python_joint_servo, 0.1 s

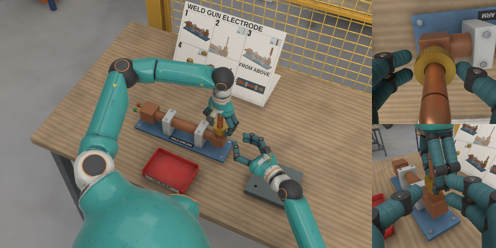R joints 48 43 -34 116 85 -29 65, 471 42 184, 29 95 -11, 96 -29 0, 24, tips 0 -21 146, 12 20 147, -12 20 147. L joints 104 58 -79 94 -79 87 154, 505 154 139, 0 0 -100, -10 99 0, 47, tips 0 32 146, 12 -32 146, -12 -31 147. Torso joints 461. Base. Camera -257 -397 1356, 45 42 -79, 65 -76 -3
right.servo_j([0.841, 0.752, -0.597, 2.019, 1.489, -0.512, 1.133])
right.gripper.move(0.024)
right.move_thumb(0.000, -0.021, 0.146)
right.move_index(0.012, 0.020, 0.147)
right.move_middle(-0.012, 0.020, 0.147)
left.servo_j([1.821, 1.007, -1.385, 1.645, -1.387, 1.516, 2.696])
left.gripper.move(0.047)
left.move_thumb(0.000, 0.032, 0.146)
left.move_index(0.012, -0.032, 0.146)
left.move_middle(-0.012, -0.031, 0.147)
torso.move(0.461)
base.move(0.000, 0.000, 0.000)

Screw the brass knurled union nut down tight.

right.move_index(0.012, 0.020, 0.146)
left.servo_j([1.819, 1.005, -1.386, 1.640, -1.383, 1.522, 2.683])
left.gripper.move(0.042)
left.move_thumb(0.000, 0.028, 0.146)
left.move_index(0.012, -0.028, 0.146)
left.move_middle(-0.012, -0.027, 0.147)
